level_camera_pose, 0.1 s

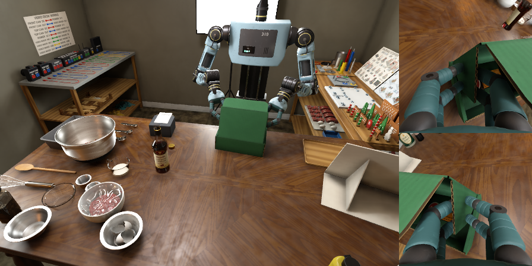R 99 538 929, 17 67 -72, -97 24 -1, 0, tips 19 -9 131, 19 6 130, -19 7 130, -19 -8 131. L 311 540 866, -54 67 -51, -80 -24 55, 0, tips 19 6 130, 19 -9 130, -19 -10 129, -19 5 130. Base. Camera 1581, -1 56 83, 100 1 0
R525635482517567428403524499000t500500500i500500500m500500500r500500500 L578635466446567449420476555000t500500500i500500500m500500500r500500500 B500500500

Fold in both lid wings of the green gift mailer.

R527637484515555418404529501000t500508496i500489495m500491496r500511495 L577638469441555441420471553000t500493497i500510496m500507497r500493496
